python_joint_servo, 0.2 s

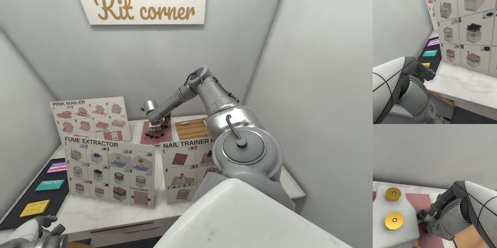R joints 73 65 -107 89 60 -74 138, 654 -528 55, 0 -2 -100, 10 -99 2, 11, tips 16 36 134, 26 63 136, 7 63 135, -11 47 60. L joints 13 9 -34 138 -9 -114 34, 468 134 133, 0 0 -100, -100 0 0, 104, tips 9 10 133, 25 -112 135, 6 -113 135, -11 -113 131. Torso joints 793. Base. Head -53 41. Camera 106 -68 660, 45 -60 -66, -80 -61 0
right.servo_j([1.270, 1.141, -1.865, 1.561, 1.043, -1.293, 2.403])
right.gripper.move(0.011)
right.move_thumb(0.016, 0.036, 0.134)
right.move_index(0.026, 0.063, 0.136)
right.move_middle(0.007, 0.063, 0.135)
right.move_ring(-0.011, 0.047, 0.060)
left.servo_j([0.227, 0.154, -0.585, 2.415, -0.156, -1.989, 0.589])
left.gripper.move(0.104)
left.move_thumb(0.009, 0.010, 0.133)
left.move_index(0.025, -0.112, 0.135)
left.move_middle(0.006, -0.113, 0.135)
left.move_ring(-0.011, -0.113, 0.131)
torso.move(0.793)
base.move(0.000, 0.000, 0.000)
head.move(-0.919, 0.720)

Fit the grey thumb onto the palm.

right.servo_j([1.268, 1.140, -1.865, 1.559, 1.043, -1.289, 2.404])
right.gripper.move(0.000)
right.move_thumb(0.016, 0.052, 0.129)
right.move_index(0.024, 0.055, 0.133)
right.move_middle(0.006, 0.056, 0.132)
right.move_ring(-0.011, 0.046, 0.060)
left.servo_j([0.228, 0.154, -0.585, 2.414, -0.156, -1.990, 0.589])
head.move(-0.917, 0.721)
